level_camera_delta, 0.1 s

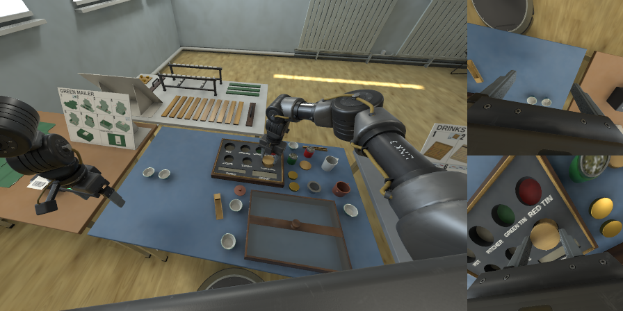R 172 630 519, 0 100 0, 83 0 -56, 56. L -395 472 230, 0 100 0, -98 0 20, 110. Base. Camera 695, 0 76 65, 100 0 0

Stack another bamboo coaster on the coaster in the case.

R501504499500500500497 L501500500 B500500500
